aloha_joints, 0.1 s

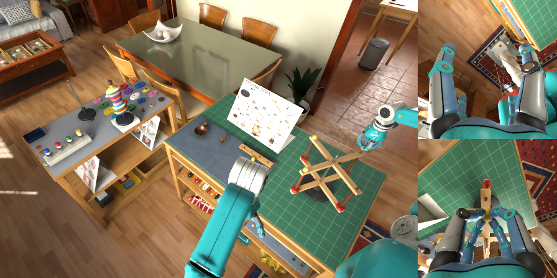R joints 25 123 -63 86 -51 63 42, 231 -719 302, 0 -1 -100, -27 96 -1, 12, tips 0 -13 122, 13 0 122, 0 12 123, -12 0 123. L joints 111 24 -65 74 -72 105 -13, 419 -12 492, 1 0 -100, 0 -100 0, 126, tips 0 73 123, 73 0 123, 0 -73 123, -73 0 123. Torso joints 557. Base. Camera 298 233 1133, 45 -48 -76, -74 -67 -2
[1.933, 0.427, -1.129, 1.292, -1.249, 1.824, -0.229, 1.00, 0.000, 0.073, 0.123, 0.073, 0.000, 0.123, 0.000, -0.073, 0.123, -0.073, 0.000, 0.123, 0.433, 2.151, -1.106, 1.493, -0.893, 1.093, 0.741, 0.09, 0.000, -0.013, 0.122, 0.013, 0.000, 0.122, 0.000, 0.012, 0.123, -0.012, 0.000, 0.123, 0.557, 0.000, 0.000, 0.000]

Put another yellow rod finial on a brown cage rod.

[1.933, 0.425, -1.130, 1.288, -1.250, 1.824, -0.231, 1.00, 0.000, 0.073, 0.123, 0.073, 0.000, 0.123, 0.000, -0.073, 0.123, -0.073, 0.000, 0.123, 0.428, 2.141, -1.106, 1.494, -0.899, 1.084, 0.747, 0.00, 0.000, 0.007, 0.110, -0.015, 0.000, 0.102, 0.000, -0.017, 0.100, 0.018, 0.000, 0.100, 0.557, 0.000, 0.000, 0.000]
